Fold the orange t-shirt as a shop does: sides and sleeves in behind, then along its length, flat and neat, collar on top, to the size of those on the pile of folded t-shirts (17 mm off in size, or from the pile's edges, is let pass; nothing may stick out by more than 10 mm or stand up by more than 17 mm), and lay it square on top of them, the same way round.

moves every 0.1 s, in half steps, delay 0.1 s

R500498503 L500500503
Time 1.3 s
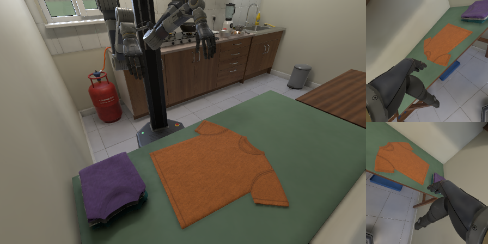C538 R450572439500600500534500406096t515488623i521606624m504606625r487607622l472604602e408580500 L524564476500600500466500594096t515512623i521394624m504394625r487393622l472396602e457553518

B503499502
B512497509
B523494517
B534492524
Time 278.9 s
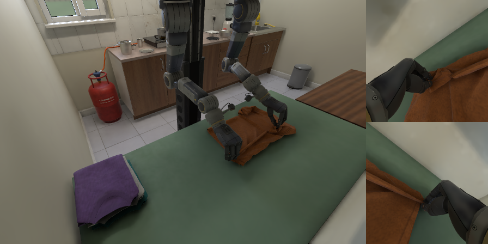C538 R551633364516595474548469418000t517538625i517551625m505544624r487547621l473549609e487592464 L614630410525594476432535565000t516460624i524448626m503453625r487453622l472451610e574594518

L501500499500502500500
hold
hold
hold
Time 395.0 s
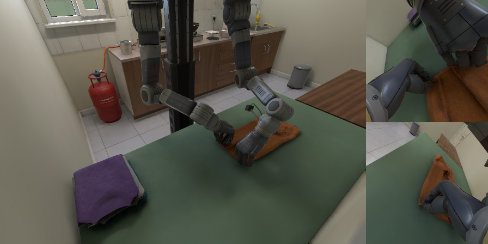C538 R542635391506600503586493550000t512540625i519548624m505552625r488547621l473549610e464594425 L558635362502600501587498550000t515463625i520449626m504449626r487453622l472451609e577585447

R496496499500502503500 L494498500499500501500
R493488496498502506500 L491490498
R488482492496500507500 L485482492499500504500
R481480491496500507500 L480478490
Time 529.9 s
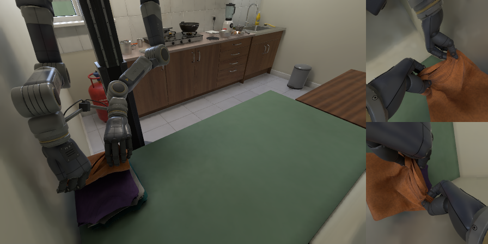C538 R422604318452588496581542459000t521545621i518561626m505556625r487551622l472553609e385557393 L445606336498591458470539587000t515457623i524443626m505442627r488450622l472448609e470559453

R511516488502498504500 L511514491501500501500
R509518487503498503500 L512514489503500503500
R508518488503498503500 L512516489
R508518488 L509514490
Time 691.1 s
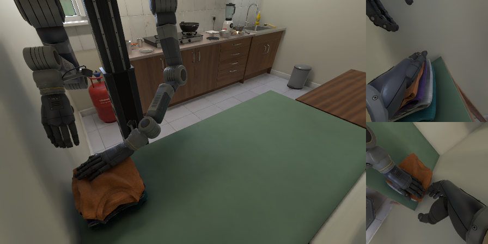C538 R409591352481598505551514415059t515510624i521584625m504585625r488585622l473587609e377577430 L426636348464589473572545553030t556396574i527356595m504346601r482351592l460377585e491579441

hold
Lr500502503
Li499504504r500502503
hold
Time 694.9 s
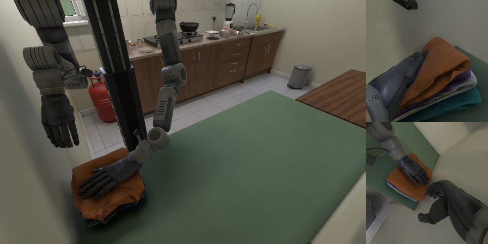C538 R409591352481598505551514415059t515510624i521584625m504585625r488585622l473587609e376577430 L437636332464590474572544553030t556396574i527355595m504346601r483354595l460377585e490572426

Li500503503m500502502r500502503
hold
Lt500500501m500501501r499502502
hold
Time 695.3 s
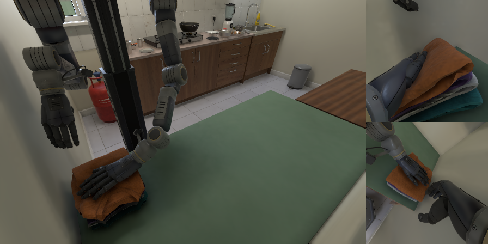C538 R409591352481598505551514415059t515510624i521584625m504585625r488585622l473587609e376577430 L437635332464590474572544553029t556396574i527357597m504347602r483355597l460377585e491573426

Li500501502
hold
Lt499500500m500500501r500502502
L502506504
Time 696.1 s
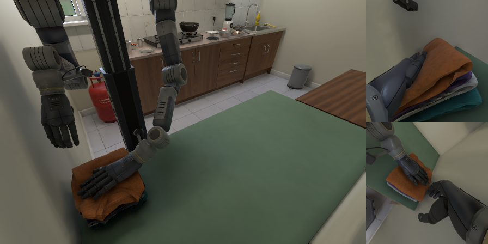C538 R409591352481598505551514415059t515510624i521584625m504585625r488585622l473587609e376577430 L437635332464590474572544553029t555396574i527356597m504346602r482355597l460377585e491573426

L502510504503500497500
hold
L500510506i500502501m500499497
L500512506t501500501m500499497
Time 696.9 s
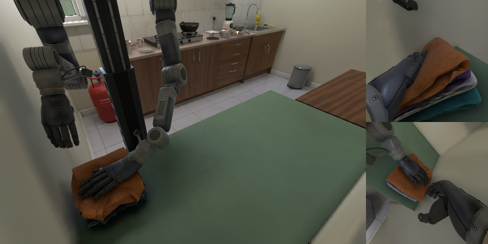C538 R409591352481598505551514415059t515510624i521584625m504585625r488585622l473587609e376577430 L437636332464590474572544553030t556396574i527356596m505345598r482355597l460377585e491573426

Lm500500501
Lm499499501
Li500503504m499499501l500501500
Lm500503504r499503503
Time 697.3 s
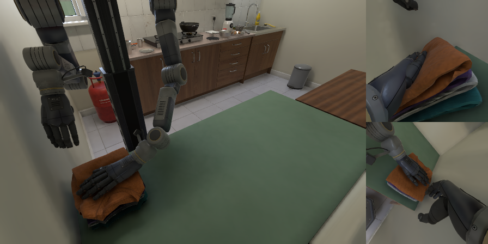C538 R409591352481598505551514415059t515510624i521584625m504585625r488585622l473587609e377577430 L437636332464590474572544553031t555396574i527357596m504344598r483355597l460377585e491572426

Lm500503504r499503504
Ll499501500
hold
Lm500501502l499501499
Ll499498495
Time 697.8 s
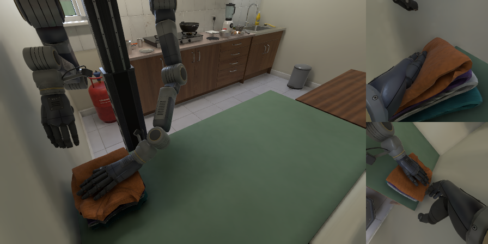C538 R409591352481598505551514415059t515510624i521584625m504585625r488585622l473587609e377577430 L437636332464590474572544553030t555396574i527357597m504346601r482355598l460379588e491572426

Lm500502502l500500498
L500506506i500502503l499498494
L500498506
L500488506l500499498
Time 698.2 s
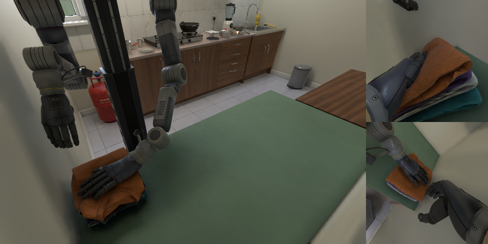C538 R409591352481598505551514415059t515510624i521584625m504585625r488585622l473587609e377577430 L437635332464590474572544553029t555396574i527357597m504347602r482355598l460378584e491573426

L500478503l500500502
L504474498500496497500r500502501l501501503
L507476493499490499500t500499500i500500499m500499499r500500499l501502504
L512482481500486500500i500498498r500498497
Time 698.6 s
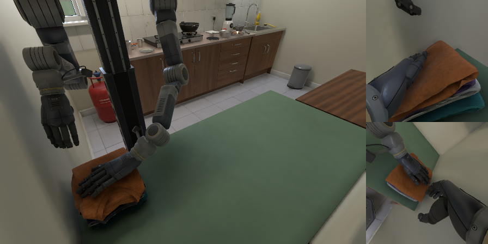C538 R409591352481598505551514415059t515510624i521584625m504585625r488585622l473587609e376577430 L438632332466590474572543554028t556397575i527358599m504347603r482358600l460376583e493573428

L519488469500482500500l500500501
L523498465500480500500t500500499
L521508468500482500500r501499499
L514512478499486499500
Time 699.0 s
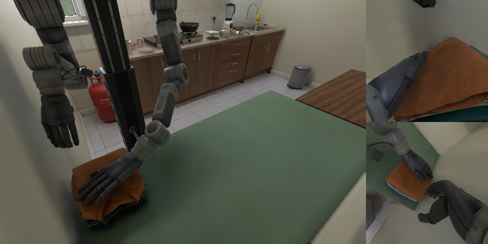C538 R409591352481598505551514415059t515510624i521584625m504585625r488585622l473587609e376577430 L441630326469590470565543563029t555396575i527356597m504346602r482356598l460377585e493573427

L508514488499490499500
L503514497500494500500
L500512503
hold
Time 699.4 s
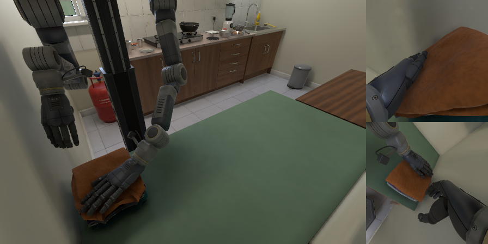C538 R409591352481598505551514415059t515510624i521584625m504585625r488585622l473587609e376577430 L444633322472591468560542568030t556396574i527356597m504346602r483355597l460377585e491572425

hold
hold
hold
L501502501
L501506501
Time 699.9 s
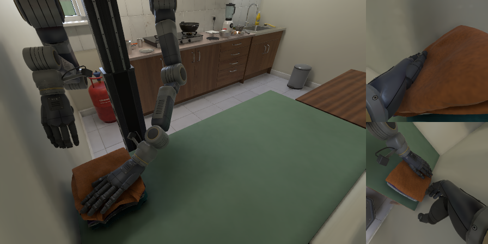C538 R409591352481598505551514415059t515510624i521584625m504585625r488585622l473587609e376577430 L444634322472591468560542568030t556396574i527356597m504346602r483355597l460377585e490572425

L501508501497498500500i500500499
L500510503t499500501
L500512503i500500499
L501512501500500500500i499500499
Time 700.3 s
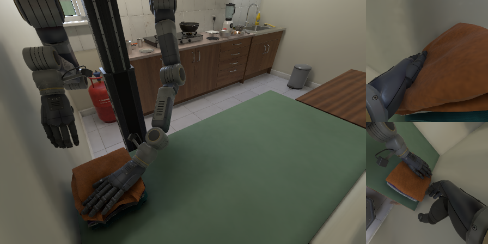C538 R409591352481598505551514415059t515510624i521584625m504585625r488585622l473587609e376577430 L444635322472590466559544568029t556396574i527357598m504346601r483355597l460377585e489572425

L501516501i499500499
L501518501i499500498m500501501
L501498501500500500500i499500498
L500498503501500499500i499500497
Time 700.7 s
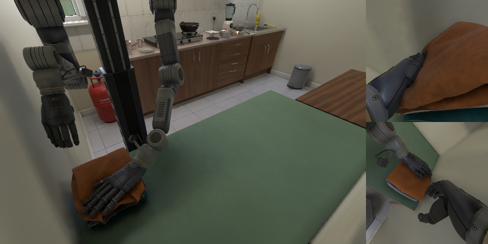C538 R409591352481598505551514415059t515510624i521584625m504585625r488585622l473587609e376577430 L443636322471589466558545567030t556396574i527356597m504346601r483355597l460377585e488572424

Li500499496
Li500498494
Li500499497
Li500499500
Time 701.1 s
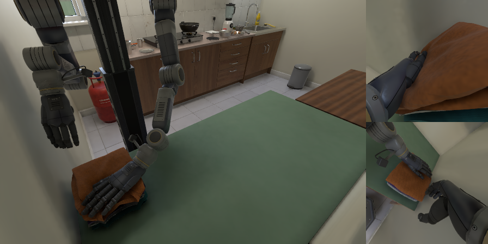C538 R409591352481598505551514415059t515510624i521584625m504585625r488585622l473587609e377577430 L444636322471589466559545568030t555396574i527355592m504347602r483355597l460377585e488572425

Li500501504
L500502503501500499500i500502505
hold
L502506504i500502503
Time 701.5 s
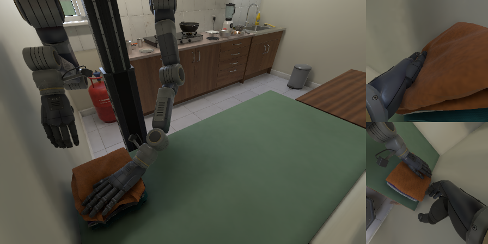C538 R409591352481598505551514415059t515510624i521584625m504585625r488585622l473587609e376577430 L444636322471590466559544568030t555396574i527355595m504347602r483355597l460377585e488572425

Li500502502
L500508503t499500501i500502502
Lt498500501i500502502
hold
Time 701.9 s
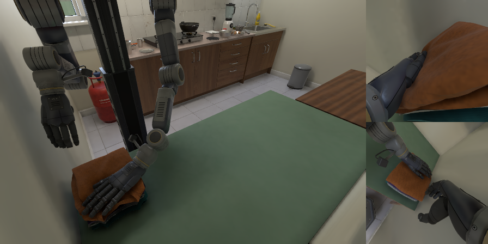C538 R409591352481598505551514415059t515510624i521584625m504585625r488585622l473587609e376577430 L444636322471590466558545568030t555396574i527356596m504346602r483355597l460377585e488572424

L502508504t497500501
L500510503i500502503
Lt497500501
L502508504i500503503
Lt497500501
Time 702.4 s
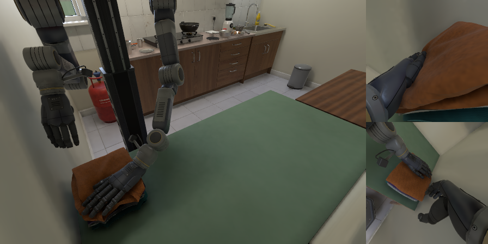C538 R409591352481598505551514415059t515510624i521584625m504585625r488585622l473587609e377577430 L444636322471589466558545568029t553395574i527356596m504346602r483355597l460377585e488572424

hold
Lt499500501i499503503
hold
hold
Lt498500501m500501501
Li500503504
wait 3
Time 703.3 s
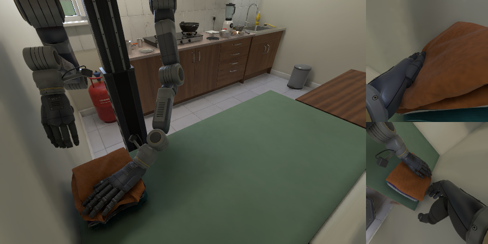C538 R409591352481598505551514415059t515510624i521584625m504585625r488585622l473587609e377577430 L444636322471589466558545568028t551395574i527356597m504347602r483355597l460377585e488572424

L502500504503500497500
L502490504t499500502
L502476504503500497500
L503462505504498496500t500501501
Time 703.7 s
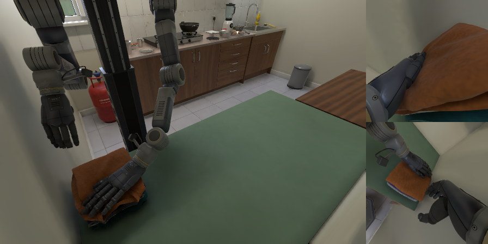C538 R409592352481598505551514415059t515510624i521584625m504585625r488585622l473587609e377577430 L444635322472590467559543568027t551395575i527358598m504347602r483355597l460377585e489572425

L505454510507492495500t502500500i500501501
L508454518507488495500t504501499i500498498m500499500
L515460532508484497500t504500499i500498497
L521464540510480495500i500498497
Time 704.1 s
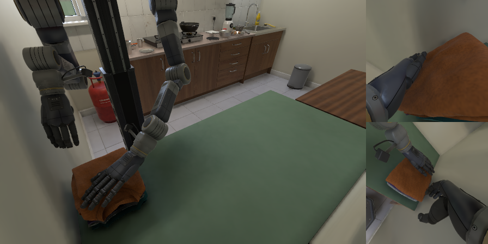C538 R409591352481598505551514415059t515510624i521584625m504585625r488585622l473587609e376577430 L446625325477593470556538574029t554396575i527358599m504346602r483355597l460377585e495574430

L526468549510478495500m500499499
L532470555508478494500t501500500m500499498
L535472557508478494500
L532472558511478494500m500499498
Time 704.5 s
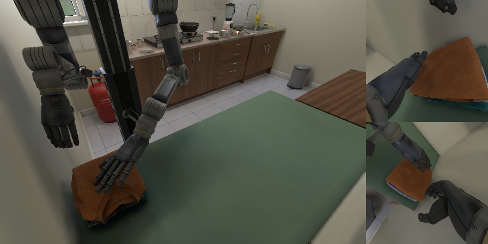C538 R409591352481598505551514415059t515510624i521584625m504585625r488585622l473587609e376577430 L452619336486595472544531584029t556396575i527357597m504347602r483355597l460377585e494579444

L530474551511478494500t497499500m500499498
L528474546512478495500t498499500m500498497
L525474544513478498500t500500499
L521474543513478498500t501500500m500497497
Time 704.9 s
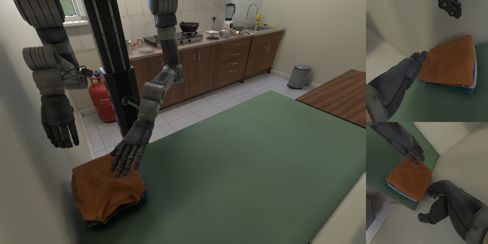C538 R409591352481598505551514415059t515510624i521584625m504585625r488585622l473587609e376577430 L459613347493597479530522593028t555396575i527357596m504349605r483355597l460377585e488582455

L521474540513476498500
L521474540513476498500m500497496
L521474540513478498500
L521474540513478498500m500500499
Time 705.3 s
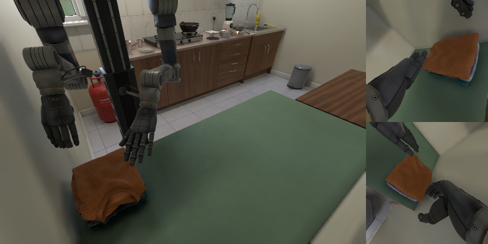C538 R409591352481598505551514415059t515510624i521584625m504585625r488585622l473587609e377577430 L464607356497599487512513598029t556396574i527357596m504346601r483355597l460377585e485583460

L518476540513478498500m500501501
L518478537513478498500
L516480533513482498500
L513482528510484498500
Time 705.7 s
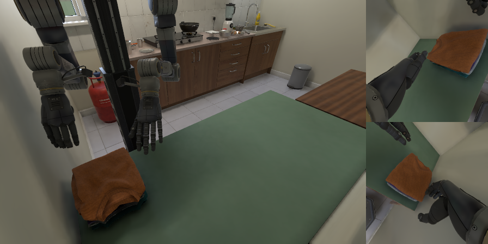C538 R409591352481598505551514415059t515510624i521584625m504585625r488585622l473587609e377577430 L469602364500600496495504600029t556396574i527357596m504346602r483355597l460377585e484583462

L510488519507488498500
L505492512504492498500
L503496508
hold
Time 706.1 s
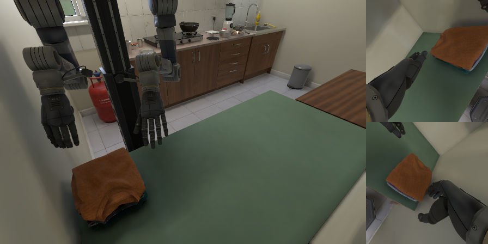C538 R409591352481598505551514415059t515510624i521584625m504585625r488585622l473587609e377577430 L471600368501600500487500599029t556396574i527357596m504347602r483355597l460377585e484583462

hold
L499498501
Rt500499500i500501500r500501500l500501500
L497500497499504501500
Rt500497500i500503500m500503500r500503500l500502500 L494504495499508501500
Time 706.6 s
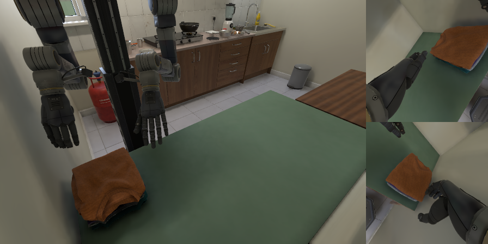C538 R409591352481598505551514415060t515510624i521584625m504585625r488585622l473587609e377577430 L471600368501600500487500599029t556396574i527357596m504347602r483355597l460377585e484583462

Rl500502500 L491508489496512502500
Rt500496500i500503500m500503500r500503500l500502499 L488510484493514502500
Rt500496500i500504500m500504500r500504500l500503499 L485512481492518501500
L483514477489522501500
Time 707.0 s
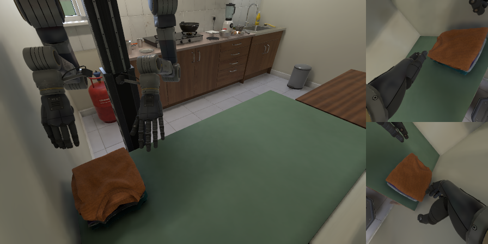C538 R409591352481598505551514415066t515507624i521587625m504587625r487588622l473589609e377577430 L469601365500600498496502600029t556396574i527357596m504347602r483355597l460377585e484583462

Rt500495500i500505500m500505500r500505500l499506498 L481514476487524502500
Ri500503500r500503500 L480514477489524504500
Rt500494500i500505500m500505500r500505500l500505498 L479514479490524502500
Rt500496500l500503499 L479516479490524502500
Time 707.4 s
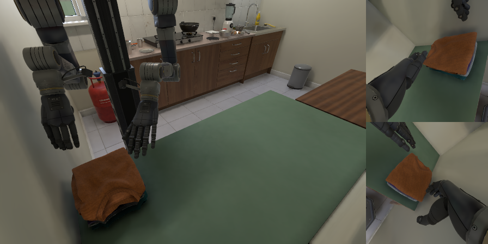C538 R409591352481598505551514415076t515501624i521592625m504593625r487593622l472594607e377577430 L464605359497599490513510599029t556396574i527357596m504347602r483355597l460377585e484583462

Rt500495500i500506500m500505500r500506500l500504498 L479516481489524504500
Ri500504500r500504500 L479514481489524504500
Rt500495500i500505500m501505500r500505500l500504498 L478514483489524504500
L475516483490524502500
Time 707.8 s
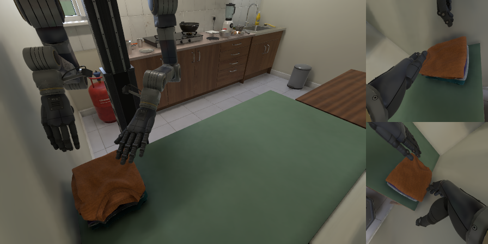C538 R409591352481598505551514415088t515495624i521599625m503598625r487599622l472599605e377577430 L460608354493598483531518593029t556396574i527357596m504347602r483355597l460377585e485583460

Rt501497500i500502500m500504500r500503500l500502499 L474514485492524503500
Rt501498499i500501499m500503500r500503500l500502499 L472512483493524505500
Rt500499500 L472514483493524505500
Rt500499500i500502499m500502500r500502500 L469514483493526505500
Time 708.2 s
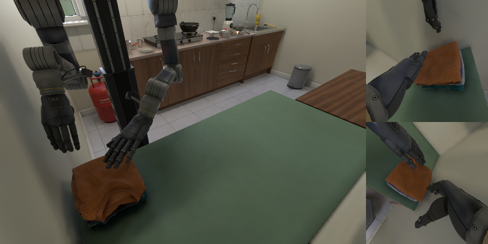C538 R409591352481598505551514415096t515490624i521602625m504603625r487603622l472602604e377577430 L454611350487597479547524585029t556396574i527357596m504347602r483355597l460377585e487582456

L471512485493526505500
Rt500498499i500506498m500502500r500501500l500501499 L472512483493524505500
Rm500501500 L476516484495524506500
Rt500498499m500501500r500501500l500502499 L478518486495524506500
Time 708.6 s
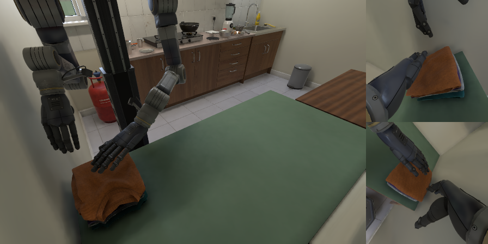C538 R409591352481598505551514415096t515490624i521601626m504605625r487605622l472603603e376577430 L447615345480595478562530573029t556396574i527357596m504347602r483355597l460377585e491581449

Rm500501500 L481520488493524505500
Rt500499500 L483524493493522505500
L486532495
L489536498
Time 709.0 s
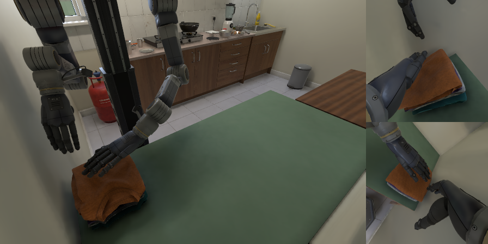C538 R409591352481598505551514415096t515488623i521603625m504606625r487606622l472604602e376577430 L442619342472594478573535559029t556396574i527357596m504347602r483355597l460377585e494578441

L494532500500500500500
L497522503
L500510503
L500502503
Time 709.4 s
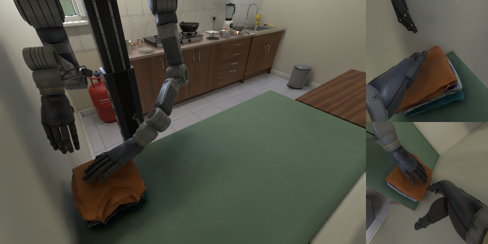C538 R409591352481598505551514415096t515488623i521603625m504606625r487607622l472604602e376577430 L441626342471593478573536558029t556396574i527357596m504347602r483355597l460377585e493578440

hold
hold
L499502501
L499506501
L500508503
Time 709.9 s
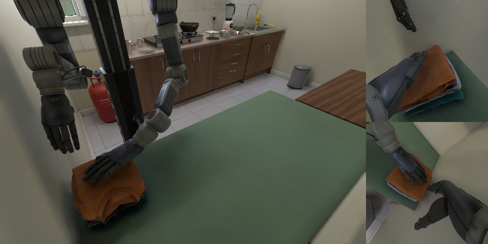C538 R409591352481598505551514415096t515488623i521603625m504606625r487607622l472604602e376577430 L440627342471593478573536558029t556396574i527357596m504347602r483355597l460377585e493578440

L500508503
L500510503
L499510501
L499510501
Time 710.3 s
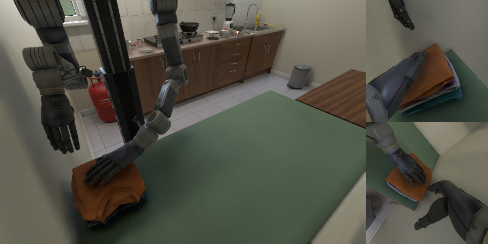C538 R409591352481598505551514415096t515488623i521603625m504606625r487607622l472604602e376577430 L441629342471593478573536558029t556396574i527357596m504347602r483355597l460377585e493578439

L501508501
L501508501
L500510503
L500510503
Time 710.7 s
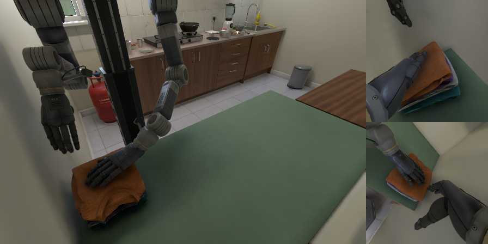C538 R409591352481598505551514415096t515488623i521603625m504606625r487607622l472604602e376577430 L440632342471593478573536558029t556396574i527357596m504346602r483355597l460377585e493578439

L500508503
L499510501
L499512501i500500501
L500512503
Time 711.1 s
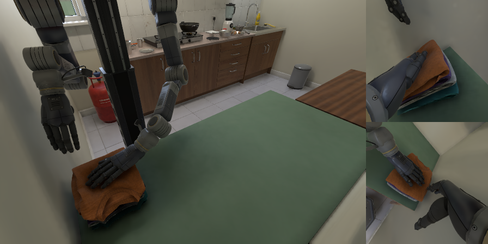C538 R409591352481598505551514415096t515488623i521603625m504606625r487607622l472604602e376577430 L440634342471593478573536558030t556396574i527356596m504346601r483355597l460377585e492578438

L500514503m500502502r499500501
Li500503503m500503503r499501502
L500510503m500504504
L499500501501500499500i500504504m500504505
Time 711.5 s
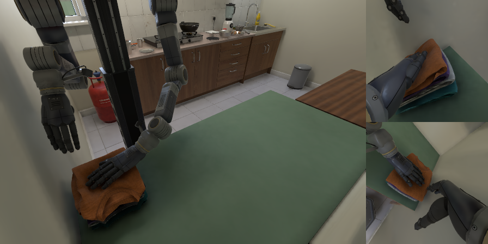C538 R409591352481598505551514415096t515488623i521603625m504606625r487607622l472604602e376577430 L440635342470593477573538558031t555396574i527354595m505344599r482353596l460377585e492578438

Lm500504505r500503503
L500502503i500503504m500504505
Li500503504
hold
